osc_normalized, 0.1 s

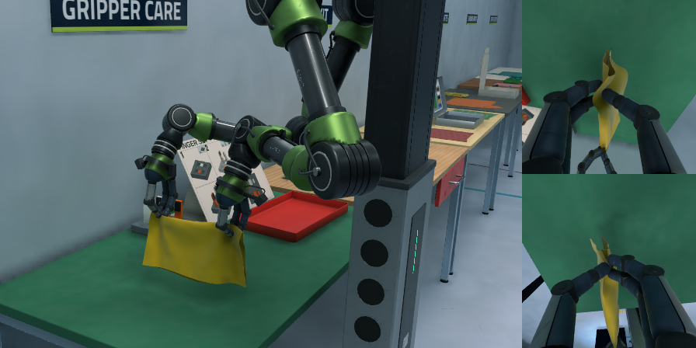R 427 173 194, 1 0 -100, -4 -100 0, 0, tips 0 -7 143, 12 6 145, -12 5 145. L 206 195 194, 14 -17 -98, 8 98 -16, 0, tips 0 -1 142, 12 -16 145, -12 -16 145. Base. Camera -474 1321 697, 46 -85 -26, -88 -48 4

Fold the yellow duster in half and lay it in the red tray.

[0.041, -0.128, 0.018, -0.004, 0.000, -0.050, 1.00, 0.000, 0.000, 0.000, 0.000, 0.000, 0.000, 0.000, 0.000, 0.000, 0.046, -0.085, 0.017, 0.007, -0.019, -0.099, 1.00, 0.000, 0.000, 0.000, 0.000, 0.000, 0.000, 0.000, 0.000, 0.000, 0.000, 0.000, 0.000]
